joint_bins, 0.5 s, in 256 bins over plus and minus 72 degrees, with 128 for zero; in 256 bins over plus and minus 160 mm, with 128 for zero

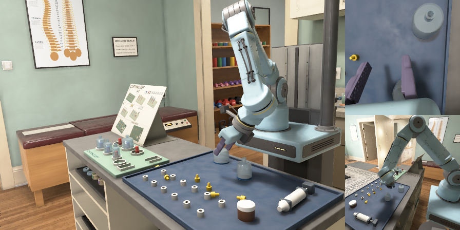R joints -12 42 27 116 -79 74 -40, 470 133 91, 10 -57 -82, -98 -18 0, 54. Torso joints 519. Base. Camera 1108 762 373, -55 -81 -18, -82 57 -6

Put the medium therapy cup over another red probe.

109 134 131 114 135 142 128 191 128 128 128 128
